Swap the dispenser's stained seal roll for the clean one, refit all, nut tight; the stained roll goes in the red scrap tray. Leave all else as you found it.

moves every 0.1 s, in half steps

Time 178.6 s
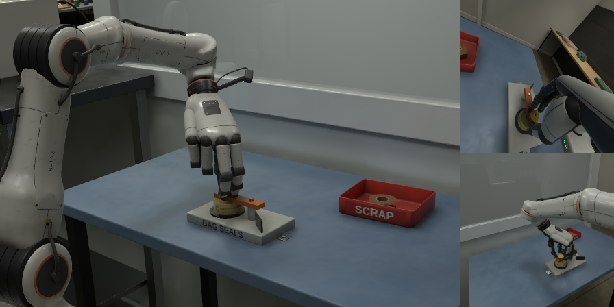C518 R491619576499600499532500405035t522538676i534593678m508595678r486557586l469556578e425537521

R498498499501398498500t499500501r500500506l501500505
R498496499501398498500i500501500r500500506l501500505
R499496497501400498500r500500503
R499496497503400499500r500500503
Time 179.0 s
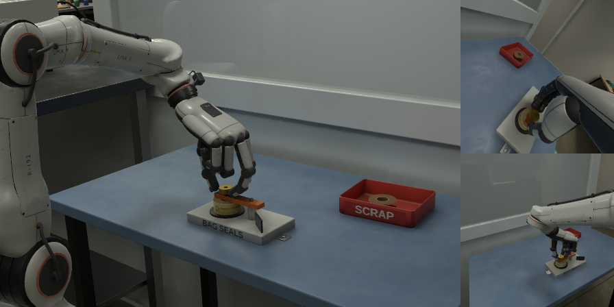C518 R492619576499600499584500446035t521538677i534594678m508595678r486557592l470555584e412533502

R499496497504400497500r500500502l500500501
R498496499504406497500
R498496499504416497500
R499498497504428497500
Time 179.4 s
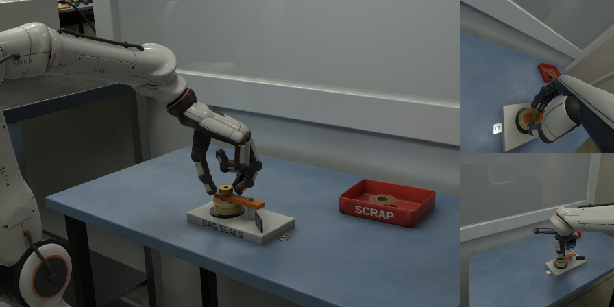C518 R491619576499600498599501515035t521538677i534594678m508595678r486557594l469555585e401533484

R500498496504438500500
R502498496504446500500
R501496498503452499500
R501498498503456499500
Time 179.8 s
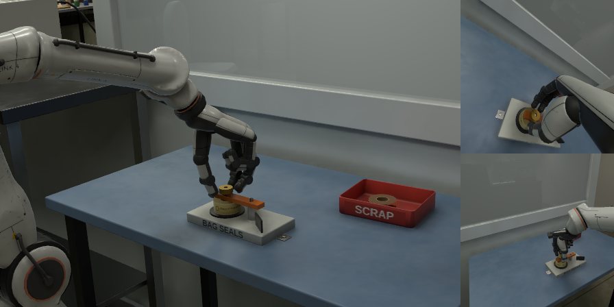C518 R491618576500600498581501558035t521538677i534594678m508595678r486557594l469555585e395535482

R503498499503458499500
R503498499503458499500
R501498498502458501500
R501500498502456501500
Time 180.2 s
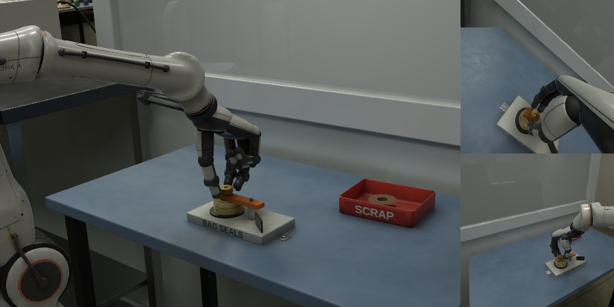C518 R491618576501600499558501581035t521538677i534594678m508595678r486557594l469555585e395534484

R501500498502454501500
R503498499502452501500
R503498499501448503500
R501500498501440503500
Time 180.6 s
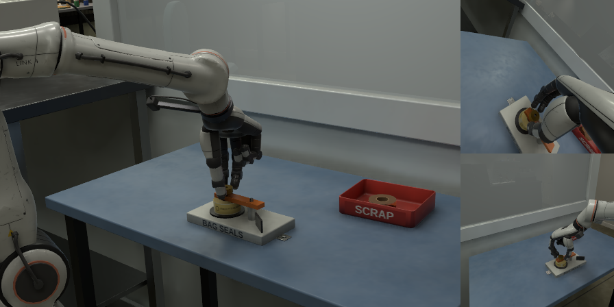C518 R491618576501600499523500597035t521538677i534594678m508595678r486557594l469555585e400533490

R500500500501434503500
R502500501500426504500
R503500499500422504500t500503500m501499500
R503500499500440504500t500506500i500494500m501493500
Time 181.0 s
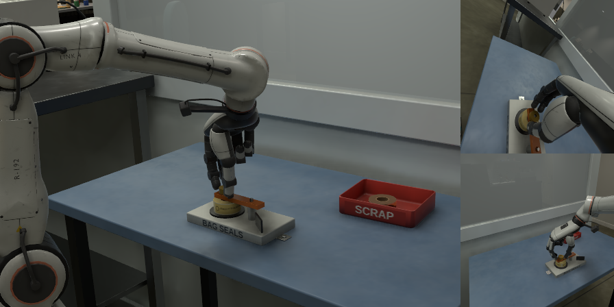C518 R491618576501600501469500595033t521540677i534594678m509594678r486557594l469555585e414532498

R501500498498466504500i500490500m500490500
R500500500498486504500t500505500m500495500
R500500500t500500499
Rt501513496i499497498m500494497r500500498l501500499
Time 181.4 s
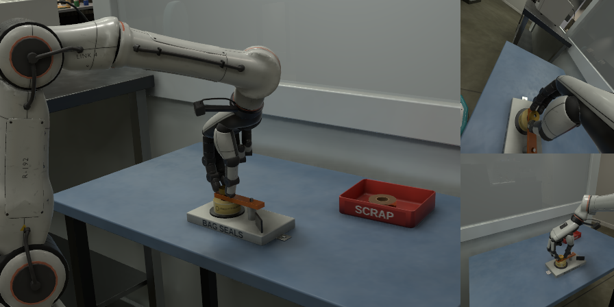C518 R491618576500600500459500591023t521543677i534585678m509588678r486557594l469555585e420533501

R501500498500500500500t503529490i498490496m499487494r500500496l501501496
Rt503531490i497489496m499486494r500500496
R498498499500502500500t503534488i497487495m499484493r500500496l501501496
R497498501500530500500t503538485i497484494m499481492r500500496l501501497
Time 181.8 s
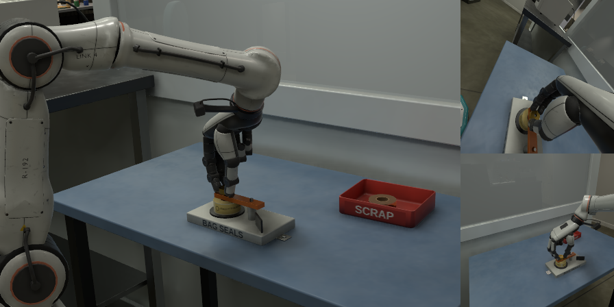C518 R492618576500600500462500593019t522546676i533585677m509587677r486557589l470557580e420533501

R499498502500564500500t504541483i497482493m499480491r500500496l501501497
R498498499501578498500t504540484i497483494r500501496l500501497
R498498499501576498500t504537485i497485494m499482492r500501496l500501497
R500498500502570496500t503535486i498486495m499483492r500501496l500501497
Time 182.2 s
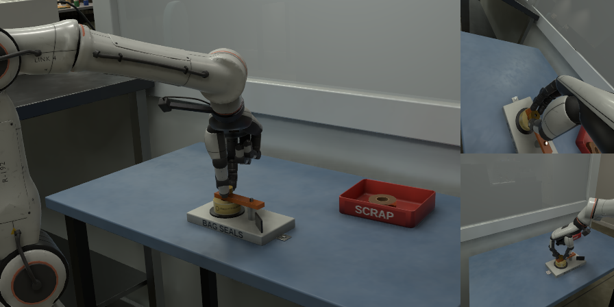C518 R491618576499600499516501599018t522546676i533584677m509587677r486558584l470558576e406532494

R500498500502562496500t503533487i498486495m499484493r499501496l500501497
R498498499502556496500t502531488i498487495r499501497l500501497
R500498500501552498500t503530489i497488496m500485494r499502498
R500498500501548498500t503529490r500502498
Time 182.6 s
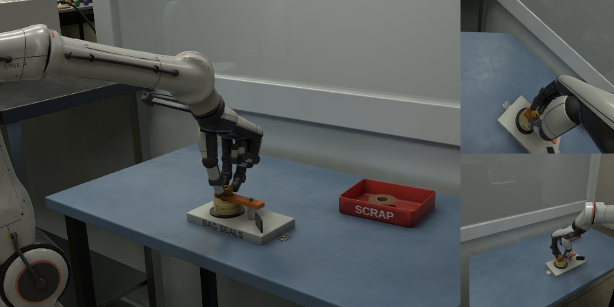C518 R491618576499600500551501586018t521546676i534584677m509587677r486559581l469559573e396534487

R500498500499546497500
R500498500499544497500t502528490i498488496r500502499
R500498500501542498500m499485494
R498498499501544498500t502527490i498489496
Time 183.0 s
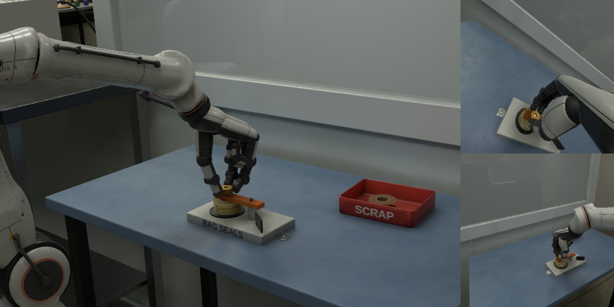C518 R491618576499600501580500560018t521546676i534585677m509587678r486561580l469559572e394535482

R500498500498546499500
R500498500498548499500
R500498500500554500500
R500498500500562500500
